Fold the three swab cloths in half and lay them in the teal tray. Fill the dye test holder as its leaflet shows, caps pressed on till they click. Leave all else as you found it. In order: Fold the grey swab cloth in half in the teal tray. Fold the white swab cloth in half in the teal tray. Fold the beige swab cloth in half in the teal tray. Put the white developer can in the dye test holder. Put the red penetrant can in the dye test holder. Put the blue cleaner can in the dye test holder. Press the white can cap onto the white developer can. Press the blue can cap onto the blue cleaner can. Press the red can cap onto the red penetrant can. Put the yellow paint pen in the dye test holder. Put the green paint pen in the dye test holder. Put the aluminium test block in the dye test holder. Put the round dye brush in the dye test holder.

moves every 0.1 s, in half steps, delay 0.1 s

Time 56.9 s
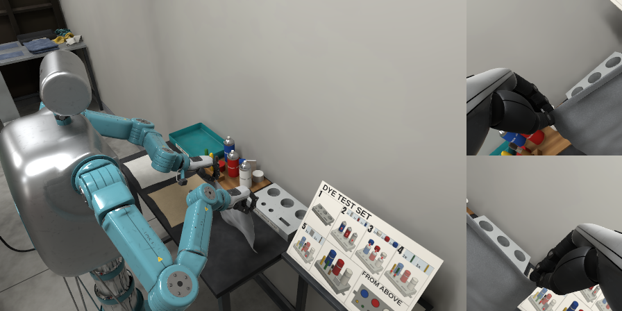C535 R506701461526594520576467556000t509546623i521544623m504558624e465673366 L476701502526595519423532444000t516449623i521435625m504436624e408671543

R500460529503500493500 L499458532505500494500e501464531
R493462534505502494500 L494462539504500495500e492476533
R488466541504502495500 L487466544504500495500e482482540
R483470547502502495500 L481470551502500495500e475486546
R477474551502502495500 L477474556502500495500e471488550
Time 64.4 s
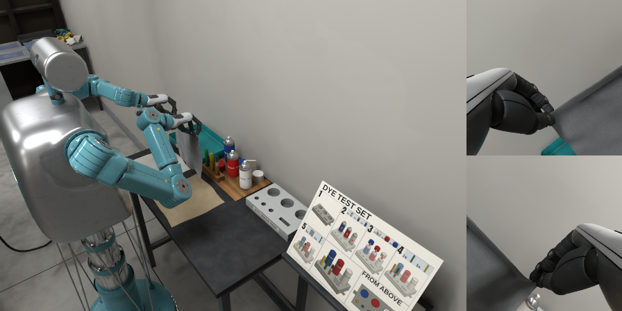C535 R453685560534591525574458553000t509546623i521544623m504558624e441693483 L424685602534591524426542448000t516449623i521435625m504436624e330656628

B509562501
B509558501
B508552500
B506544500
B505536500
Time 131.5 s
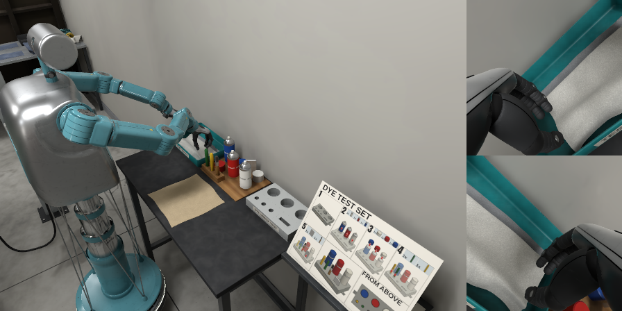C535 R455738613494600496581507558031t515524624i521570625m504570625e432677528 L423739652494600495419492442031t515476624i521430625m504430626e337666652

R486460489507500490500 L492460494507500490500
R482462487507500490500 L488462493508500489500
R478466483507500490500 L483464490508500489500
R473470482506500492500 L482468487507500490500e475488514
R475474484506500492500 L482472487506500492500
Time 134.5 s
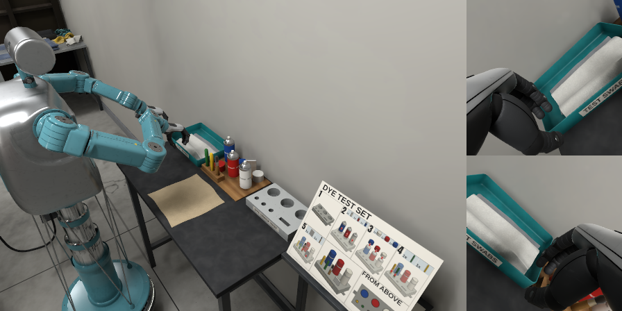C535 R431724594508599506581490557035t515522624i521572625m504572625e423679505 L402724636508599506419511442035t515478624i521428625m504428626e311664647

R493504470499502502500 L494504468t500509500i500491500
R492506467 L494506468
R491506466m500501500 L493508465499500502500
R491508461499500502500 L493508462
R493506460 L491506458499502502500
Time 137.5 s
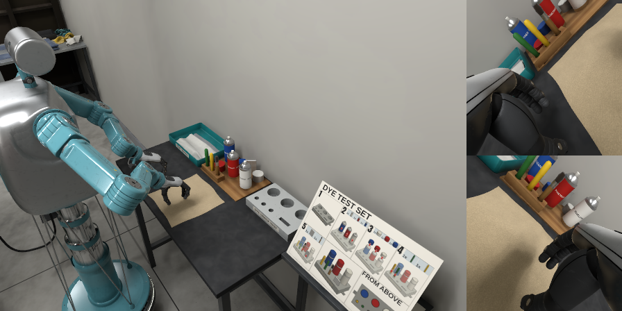C535 R435743517504600500583497556053t515513624i521580625m504581625e419664437 L407743559501600504417503444053t515487624i521419625m504419626e343688603

R494522461497500500500 L494522461e486532455
R495522464 L495522464502500501500e486530455
R495522466 L495522466e485528459
R496524472499500502500 L496524472499500502500e489518467
R497526480 L497526480
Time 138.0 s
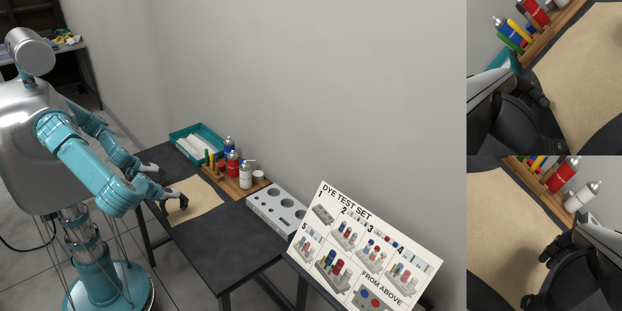C535 R434749508503600499583498556053t515513624i521580625m504581625e417661433 L406749550499600504417502444053t515487624i521419625m504419626e340695592

R500528487 L498528489
R499530494 L498528493
R498528499 L500526497
R498526499 L500524500e490510490
R500514500 L500516500e490510493
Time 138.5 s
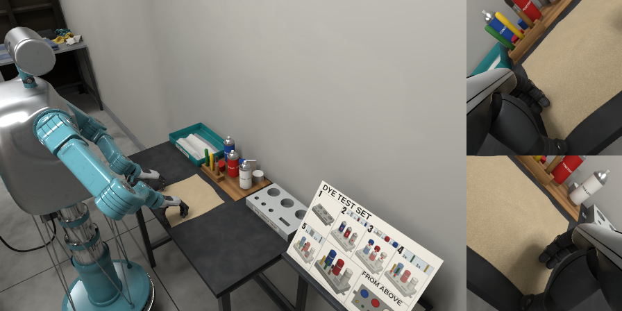C535 R433756506503600498583499556053t515513624i521580625m504581625e416665434 L405756548499600503417501444053t515487624i521419625m504419626e338697588

hold
R500504500
hold
Rt500504500i500497500m500497500 Lt501496500i500503500m500503500
Rt500506500i500495500m500495500 Lt500494500i500505500m500505500
hold
Ri500495500m500495500 Li500505500m500505500
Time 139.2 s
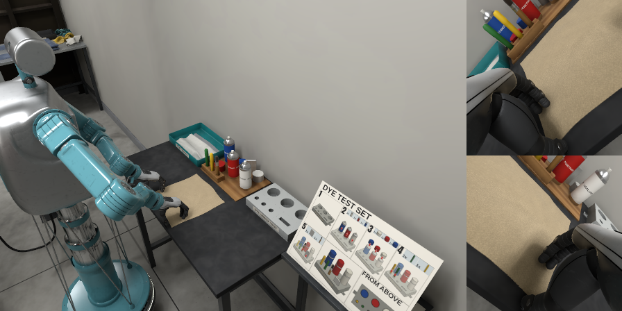C535 R433756506503600498583499556050t514513624i521577625m504579625e416665434 L405756548500600503417502444050t515486624i521421625m504421626e338697588

Ri500495500m500495500 Lt501495500i500505500m500506500
Ri500495500m500495500 Li500505500
Rt501500500i500495500m500495500 Lt501495500i500505500m500506500
Rt501500500i500495500m500495500 Li500506500m500506499
Ri500495500m500495500 Lt500495500i500506500m500506499
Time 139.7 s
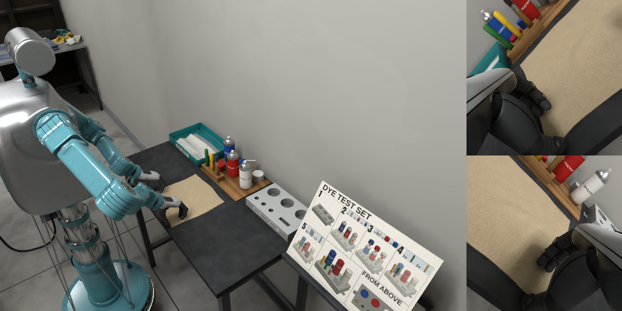C535 R434756506503600498583499556044t515514624i521572625m504573625e416665434 L406756548500600504417502444042t515483624i521427626m504425626e338697588

Ri500494500m500495500 Lt500495500i500506500m500506499
Ri500494500m500495500 Lt500495500i500504500m500505500
Ri500496500m500495500 Lt500495500i500502499m500505500
Ri500498499m500495500 Lt500495500m500505500
Rm500495500 Lt500494500m500505500
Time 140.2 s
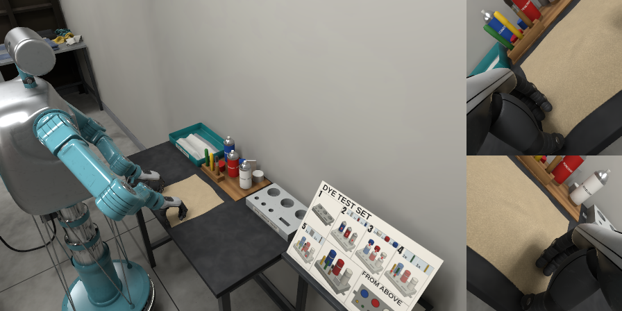C535 R434756506504600499583498556039t515514624i521570626m504566626e416665434 L406756548500600503417502444032t515478625i521429626m504434625e338697588

Rm500494500 Lt500494500m500505500
Rm500494500 Lt501494499m500505500
Rt500504500i500499500m500498499 Lt501493499i500499500m500505500
Rt500510499i500495499m500497498 Lt501492499m500505500
Rt500504500i500499500m500498499 Lm500505500
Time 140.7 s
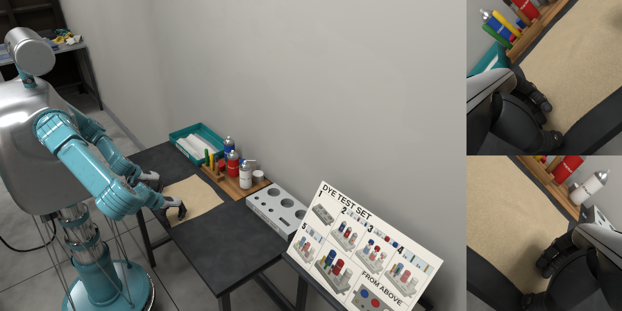C535 R434756506504600499583498556035t515516624i521568625m504563626e416665434 L405756547499600503417501444025t514475625i521430625m504442625e338697588

Rt500506500i500496500m500499500 Lm500505500
Rt500506501m500501501 Lt501493499m500505500
Rt500506500i500497500m500501500 Lm500505500
Rt500507500i500496500 Lt500493499i500499500m500506499
Rt500509499i500496500 Lt500495500m500506500
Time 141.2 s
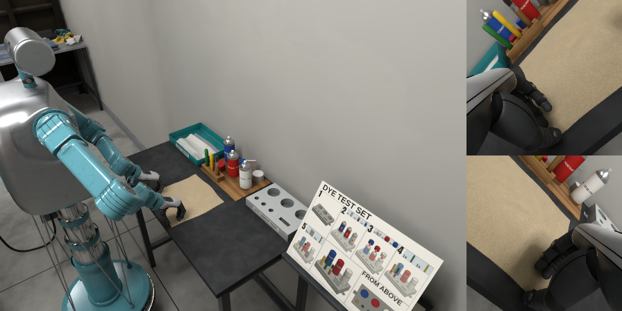C535 R433756506502600498583499556028t515519625i521563625m504561625e416665434 L405756548499600503417501444015t515469624i521429625m504448626e338697588

Ri500496500 Lt500496500m500501499
R504504501500500497500i500495500 Lt500496500m500500499
Rt500508499i500495500 Lt500494500
Rt500507500i500495500 L498506503
Rt500505500i500494500 L498506503502500501500t500494500
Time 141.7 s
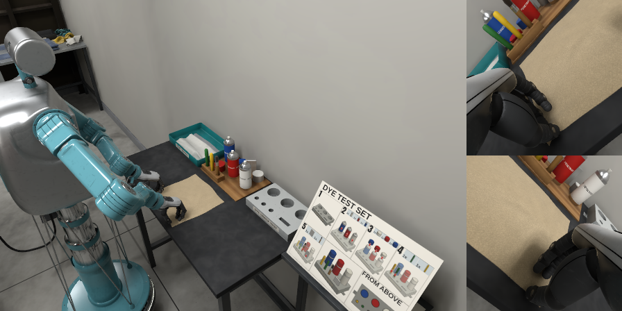C535 R434756506503600498583498556018t515527624i522558626m504562625e416665434 L405756547500600503417501444012t515465625i521428625m504448626e338697588

Rt500504500i500494499 Lt500493499
Rt500505500i499493499 Lt500492499
R497506498t500505500i499498499 Lt500491499
Rt500505500 Lt501491498i500502500m501503499
Rt500505500 Lt501485495i500507499m501505498
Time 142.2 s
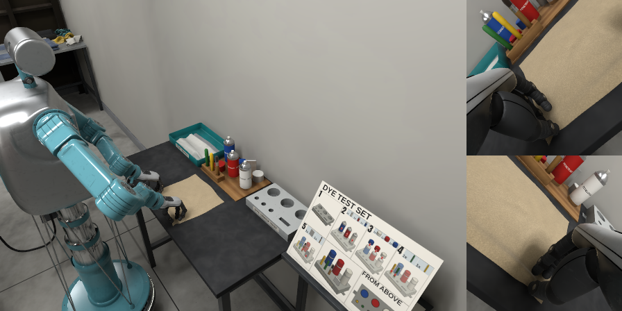C535 R434756506504600499583498556011t515533625i521556626m504562625e416665434 L405756547499600503417501445009t515462626i521428625m504448626e338697588

Rt500506500 Lt502479491i500511497m501508496
Rt500506499 Lt501481492i500510498
Rt500504499i500497499
Rt501509497i500493498m500497499 Lt500487494
Rt502516495i499488496m500495499
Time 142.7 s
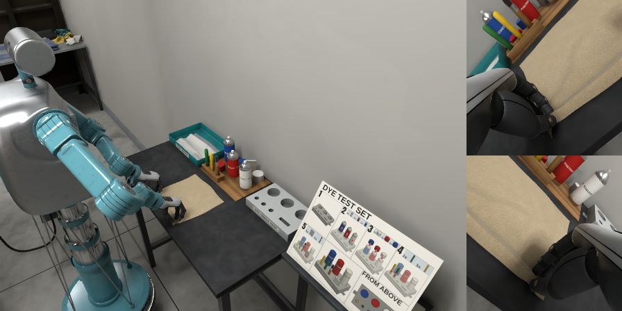C535 R433756506503600498583498556007t515536625i521556626m504562625e416665434 L405756548499600504417502445000t518452623i521437624m504448625e338697588

Rt502520493i499486495m500494498 Lm500508496
Lm500508497
Ri499486494m500497499
Rt503517493i498485494
Li500504499
hold
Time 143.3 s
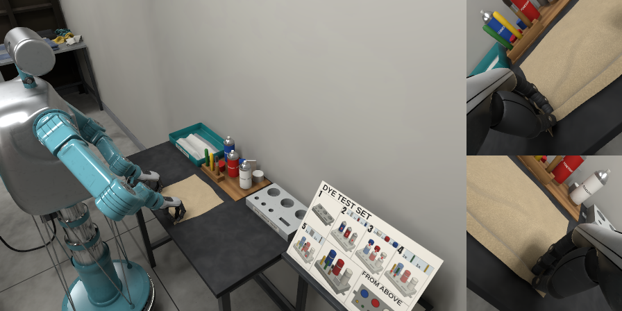C535 R434756506504600498583498556000t513541624i521555626m504556623e416665434 L405756548500600504417502445000t518452622i521437624m504450625e338697588

hold
R500500500 L500498503
R502492501 L502492504
R502484501 L502484504
R502478501 L503476502m501506497
R502476501 L503474502501500498500
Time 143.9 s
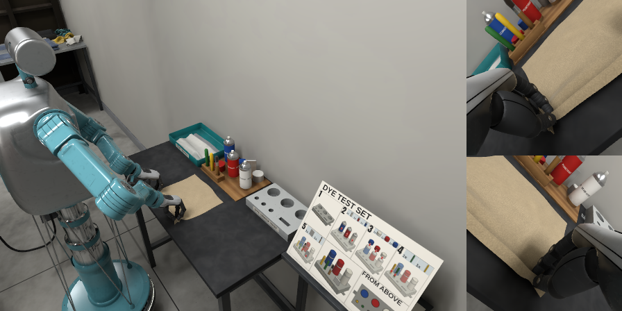C535 R434753506503600498583498556000t513542623i521555626m504557624e416663433 L406753548499600504417501444000t518451622i521437624m504451625e339697589

R506474502501500498500 L503474502500500497500
R505476504504500498500 L505476504501500496500
R505478504504500498500 L505478504501500496500
R505480504504500498500 L505480504
R506484502 L505484504500500497500
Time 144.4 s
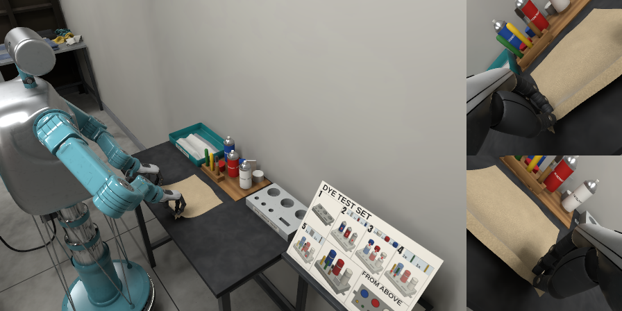C535 R435747507505600501583496556000t513542623i521555626m504557624e416660432 L407747549502600504417504444000t519451622i521436624m504451625e339696591

R504492501
hold
L499500502
hold
hold
R500500500
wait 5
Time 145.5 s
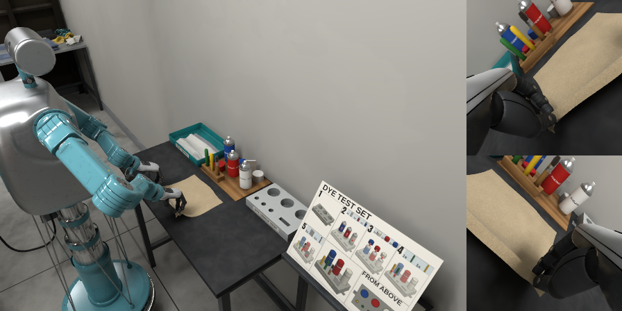C535 R436746507505600501583495556000t513542623i521555626m504557624e416659431 L407746549503600504417505444000t519451622i521436624m504451625e339696591

hold
R500498500 L500498500
R503490502501500498500 L505490504501500498500
R508480506504500498500 L510482507502500497500
R511476508504500498500 L511476508502500497500
R513474510502500497500 L511474508501500496500e510488510
R514472511504500495500 L513472510501500496500
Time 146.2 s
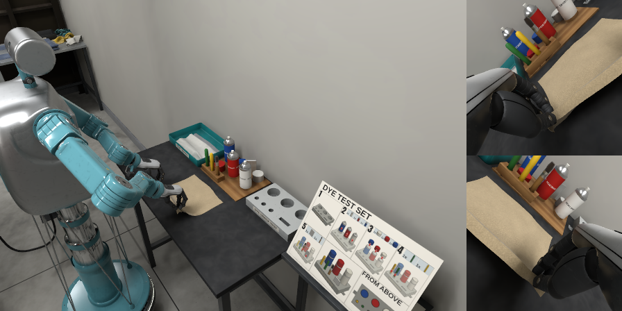C535 R438741509507600503583492556000t513542623i521555626m504557624e416657431 L410741551506600505417508445000t519451622i521436624m504451625e341694593

R516470512505500496500 L516470512502500494500
R516468512505500496500 L516468512502500494500
R518466513504500495500 L518466513504500495500
R519466514504500495500 L519466514504500495500
R522466514504500495500 L521466516504500495500
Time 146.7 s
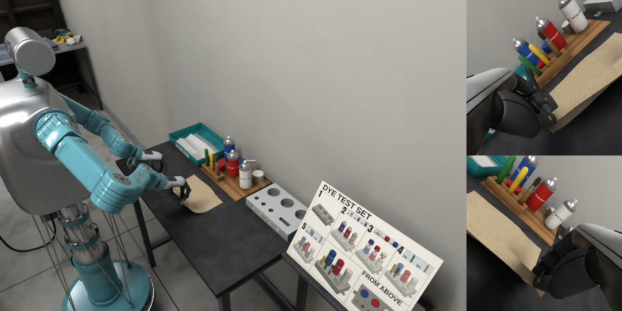C535 R443732513511599507582487555000t513542623i521555626m504557624e417654430 L414732555511599508418513445000t519451622i521436624m504451625e343691595

R524466515505500494500 L524466518505500494500
R524464518505500494500 L524464518503500492500
R526464519505500494500 L526464519503500492500e516478515
R527464520505500494500 L526462519505500494500e523468520
R527462520505500494500 L527462520505500494500e526462519
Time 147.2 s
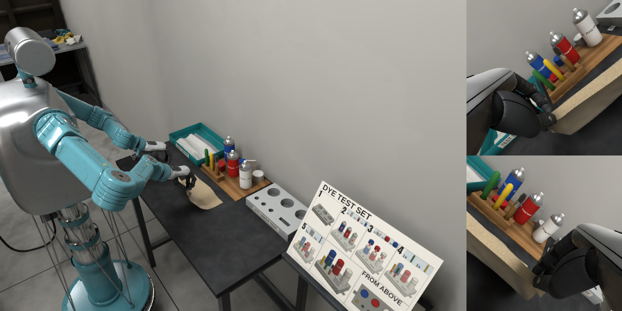C535 R449722518517598511581480555000t513542623i521555626m504556624e418652431 L421722560517598511419520445000t519451622i521436624m504451625e348685599

R524460521505500494500 L526460519505500494500e520466517
R523456520505500494500 L522458521505500494500e515472514
R520456520503500492500 L520454520505500494500e515468516
R520452520503500492500 L520452520505500494500e520458520
R520450520505500494500 L520452520505500494500e516462519
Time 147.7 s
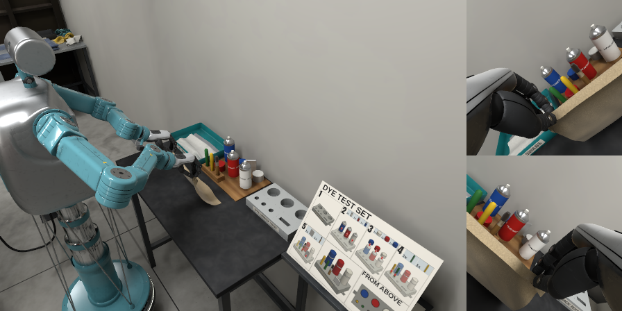C535 R456711523523596515580473554000t513542623i521555626m504556624e419651432 L428711565523596516420527447000t519451622i521436624m504451625e353676603

R517450520505500494500 L519450522505500494500e514464518
R517450520505500494500 L517448520505500494500e514454521
R515452524505500494500 L515450524505500494500e512456521
R512454527505500494500 L512454527503500492500
R505460531505500494500 L505460531502500494500
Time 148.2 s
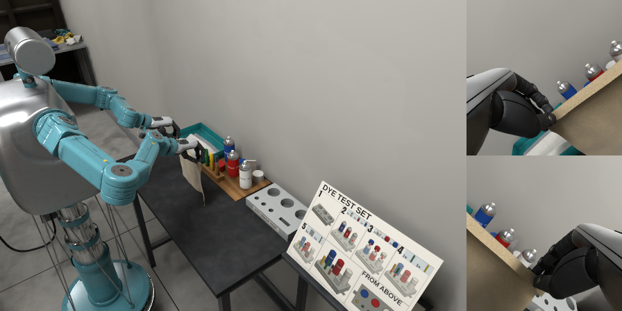C535 R460697529528594519578466552000t513543623i521555626m504556624e421651434 L432697571529594519422535448000t519451622i521436624m504451625e355666609

R497464538505500494500 L497464538504500495500e489496529
R489470544504500495500e523514537 L488470546504500495500e481498536
R483474550502500497500 L483476550502500497500e476496542
R479478552502500497500 L479478552502500497500e474492545
R476482552501500496500 L476482552502500497500e471492546
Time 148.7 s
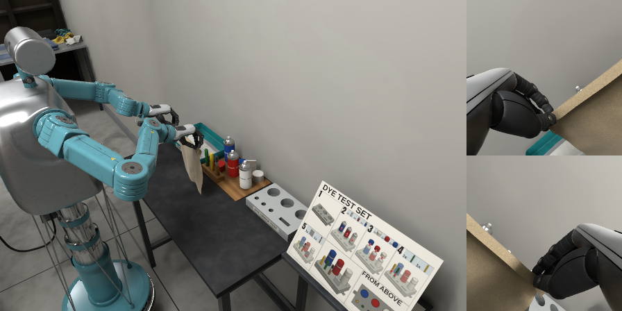C535 R457689541532592522577461551000t513543623i521555626m504556624e427655444 L429689583532592521423539449000t519451622i521436624m505452625e350664619

R476480552502500494500 L478480553502498497500
R476480552 L478480553502498497500
R476484552502500497500 L476484552
R476488552 L475490551503500500500
R475494551 L473494550
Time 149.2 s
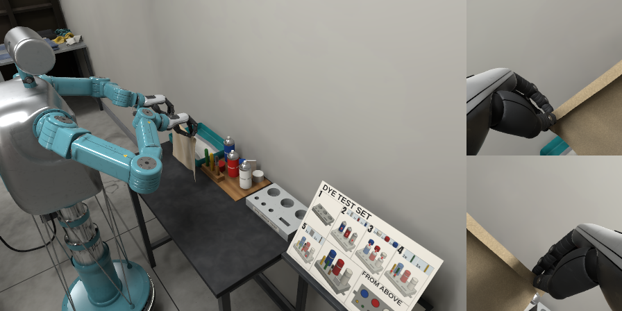C535 R451685556535591523575458551000t512543623i521555626m504556624e432662460 L423685598535591524425542449000t519451622i521436624m505452625e341663630

R473498550500498500500e510512560 L473496550501498498500e460492540
R473498550 L473498550
R473498550 L471500549
R474498548 L473500547
R475498546500498500500 L473500547
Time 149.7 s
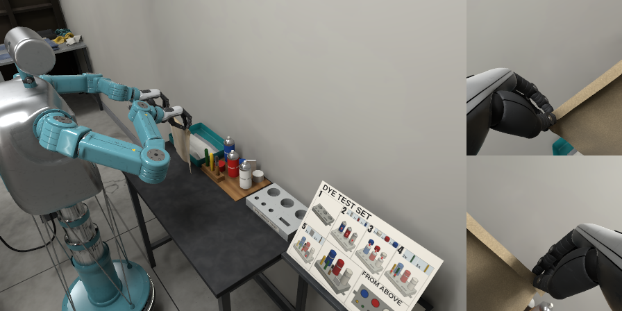C535 R444684569535591524575458551000t512543623i521555626m504556624e434665477 L415684611535590524425543449000t519451622i521436624m505452625e330662639

R475500546 L474500545500498500500
R477500545 L475498544e455492527
R475500544 L475500544e456488525
R476500542 L475500541
R480498540501498498500e495498544 L477498540
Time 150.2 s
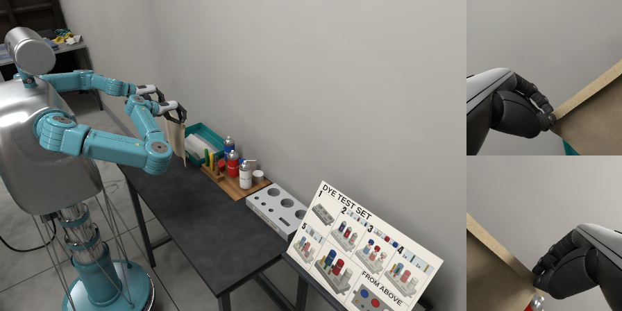C535 R438684581534591524575458552000t512543623i521555626m504556624e432668492 L409684623535590524426543448000t519451622i521436624m505452625e318660646

R483498540e495496541 L481498538
R487500538e491498538 L487500538
R491500538 L491500538500498500500
R495500536 L494500538
R499500534 L498500536
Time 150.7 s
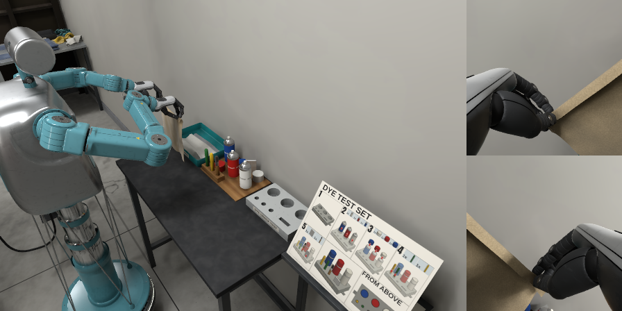C535 R435684592535591524574458552000t512543623i521555626m504556624e430667502 L405684633535590525426543448000t519451622i521436624m505452625e309658649

R503500532 L503500532
R505500531 L506500532
R506500529 L506500529
R506500525 L505500526
R504498515 L504500515
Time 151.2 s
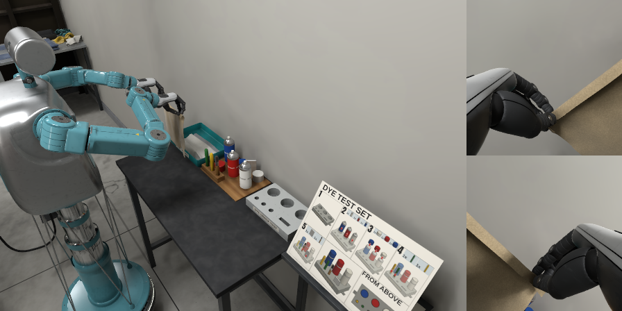C535 R436684600535591524574458552000t512543623i521555626m504556624e428667508 L406684641535591525426542448000t519451622i521436624m505452625e306657650

hold
R500500500
hold
hold
hold
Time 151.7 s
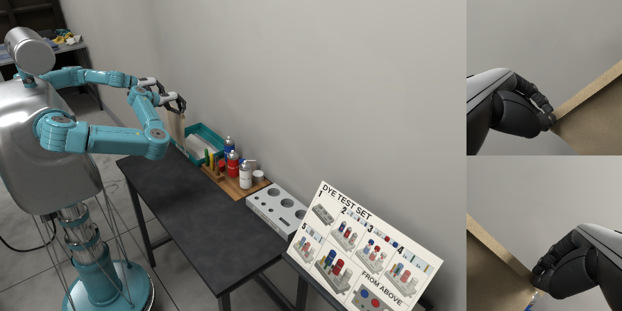C535 R436684600535590524574457552000t512543623i521555626m504556624e428667509 L407684642535590525426543448000t519451622i521436624m505452625e306657650

hold
B504500500
B516500500
B530500500
R508504506499500502500 B539500500
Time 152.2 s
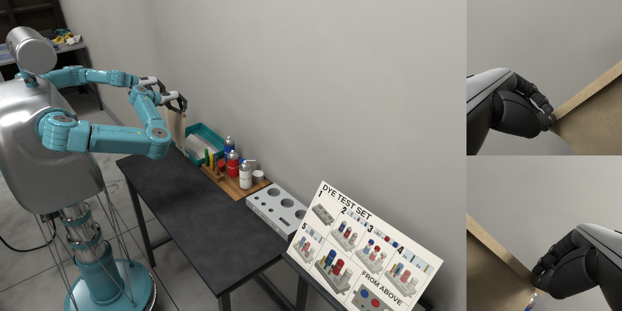C535 R440683604535590525574457552000t512543623i521555626m504556624e433667513 L411684645535590525426543448000t519451622i521436624m505452625e311657654

R506504505 B537500500
B525500500
L494494495
hold
hold
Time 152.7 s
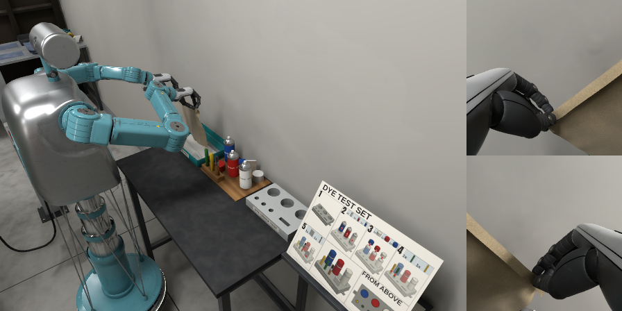C535 R450684611535591524574458552000t512543623i521555626m504556624e442667519 L421684652535590525426543448000t519451622i521436624m505452625e320657661

hold
hold
hold
hold
hold
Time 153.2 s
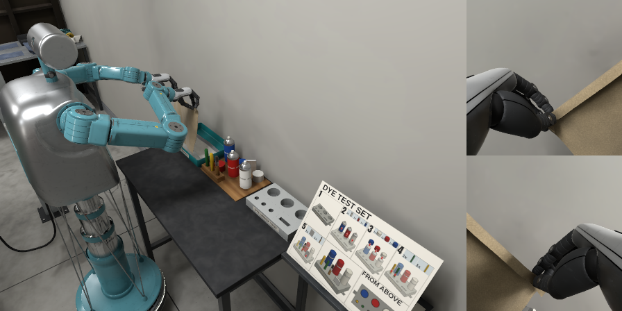C535 R450684611535591524574458552000t512543623i521555626m504556624e442667519 L421684652535590525426543448000t519451622i521436624m505452625e320657661

hold
hold
hold
hold
hold
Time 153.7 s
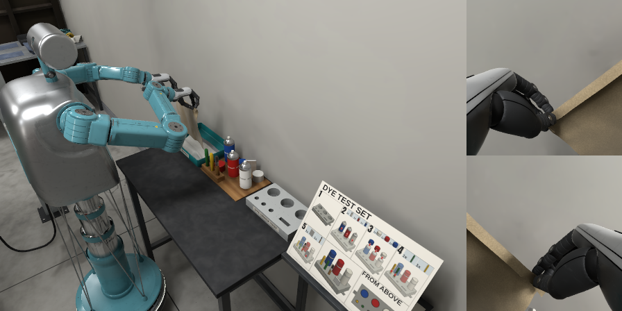C535 R450684611535591524574458552000t512543623i521555626m504556624e442667519 L421684652535590525426543448000t519451622i521436624m505452625e320657661

hold
hold
hold
hold
hold
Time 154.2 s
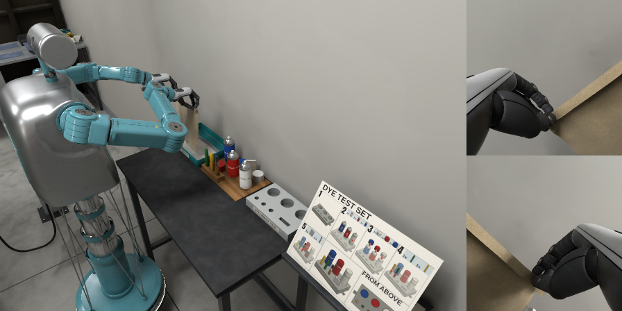C535 R450684611535591524574458552000t512543623i521555626m504556624e442667519 L421684652535590525426543448000t519451622i521436624m505452625e320657661

hold
hold
hold
hold
hold
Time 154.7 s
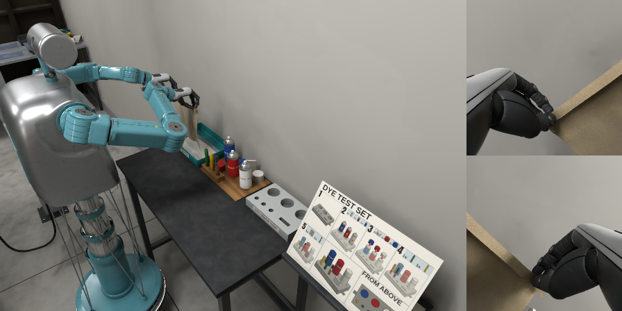C535 R450684611535591524574458552000t512543623i521555626m504556624e442667519 L421684652535590525426543448000t519451622i521436624m505452625e320657661

hold
hold
hold
hold
hold
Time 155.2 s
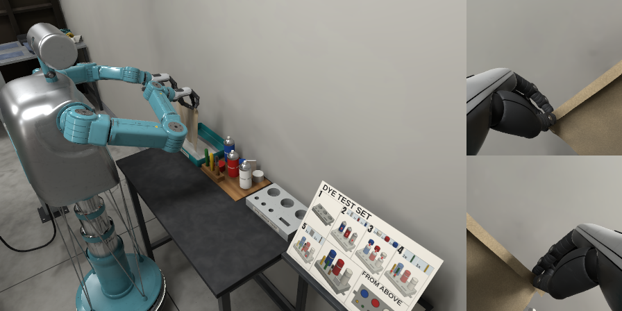C535 R450684611535591524574458552000t512543623i521555626m504556624e442667519 L421684652535590525426543448000t519451622i521436624m505452625e320657661

hold
hold
hold
hold
hold
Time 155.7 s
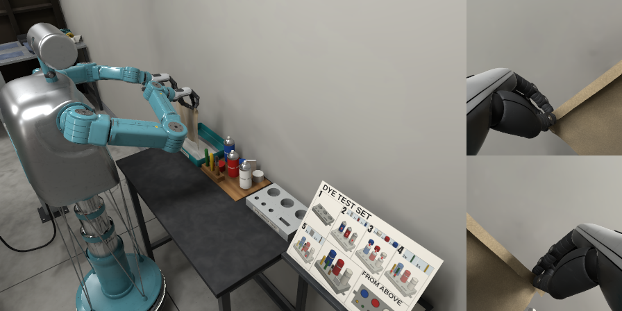C535 R450684611535591524574458552000t512543623i521555626m504556624e442667519 L421684652535590525426543448000t519451622i521436624m505452625e320657661

hold
hold
hold
hold
hold
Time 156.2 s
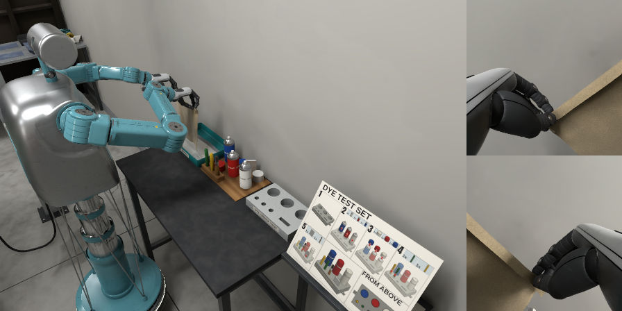C535 R450684611535591524574458552000t512543623i521555626m504556624e442667519 L421684652535590525426543448000t519451622i521436624m505452625e320657661

hold
hold
hold
hold
hold
hold
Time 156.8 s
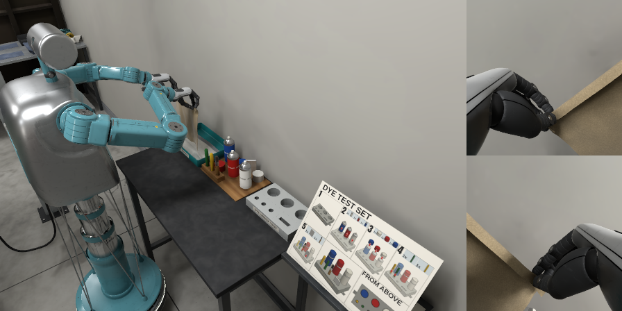C535 R450684611535591524574458552000t512543623i521555626m504556624e442667519 L421684652535590525426543448000t519451622i521436624m505452625e320657661

hold
hold
hold
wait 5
R500506497 L498506496
R499512494 L496512495
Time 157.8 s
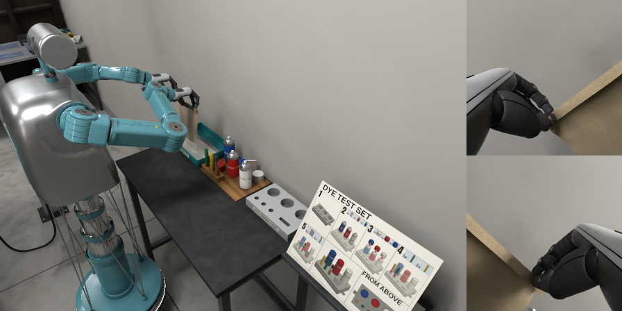C535 R450684611535591524574458552000t512543623i521555626m504556624e442667519 L421684652535590525426543448000t519451622i521436624m505452625e320657661

R500516493 L496516492
R501516496 L496518492
R501518496 L496520492
R502520497 L496520495
R504520501 L500522497
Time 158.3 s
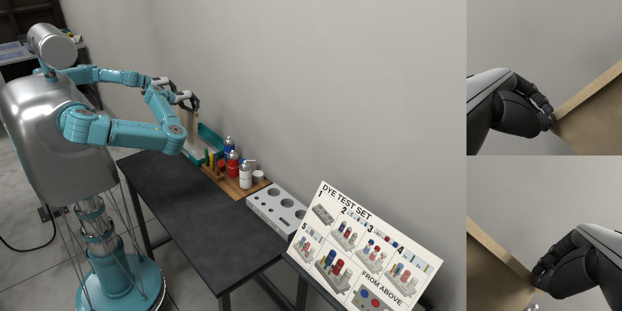C535 R450689609535591524574458552000t512543623i521555626m504556624e442669517 L420689650535590525426543448000t519451622i521436624m505452625e319660660

R508520506 L503524502
R511520508 L508522506
R513520510 L511522508
R516518512 L516518512
R519516512 L519518514
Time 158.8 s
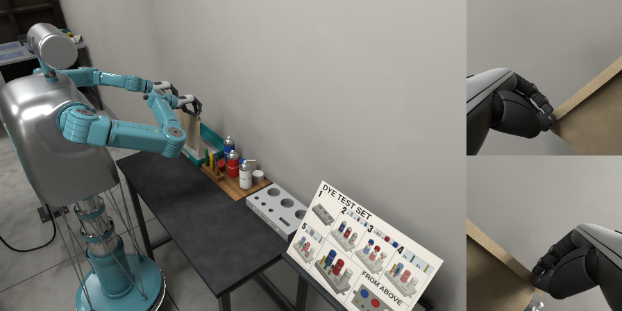C535 R453694611535591524574458552000t512543623i521555626m504556624e441671517 L422695651535591525426542448000t519451622i521436624m505452625e320663659

R520516513 L519518514
R519518514 L519518514
R519518514 L521518516
R521520516e498498506 L522520517e515500496
R521520516e498498506 L522520517
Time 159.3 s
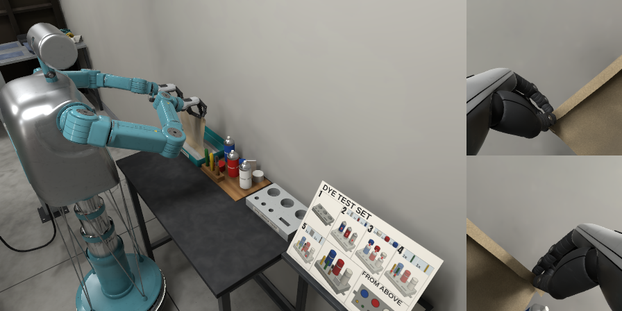C535 R458699615535591524574458552000t512543623i521555626m504556624e440672519 L427700655534591525426542448000t519451622i521436624m505452625e324664657

R520520513e497500508 L521520516
R519522512 L519522514
R518524513501500498500 L519522514
R518526513 L520524513501500498500
R519526512501500498500 L519526514
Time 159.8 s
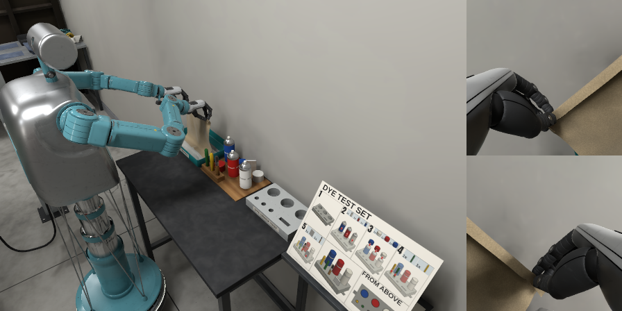C535 R463705619535590524574457552000t512543623i521555626m504556624e438673521 L433705659535590525426543448000t519451622i521436624m505452625e328666655

R519526512 L519526514501500498500
R518526513501500498500 L519526514
R518524513502500497500 L519526514501500498500
R518524513 L519524514
R518524513 L519524514501500498500
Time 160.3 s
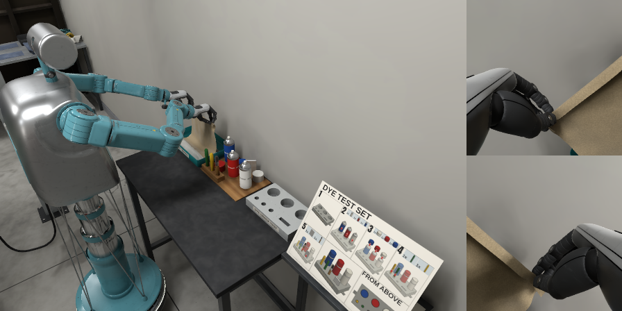C535 R468712622536590525573456552000t512543623i521555626m504556624e436675524 L438713663536590526427544448000t519451622i521436624m505452625e332670652

R518524513501500498500 L519524514502500497500
R519524512 L518524513
R517524510 L518524513
R517522510503500500500 L518524513500500497500
R516522512 L518524513
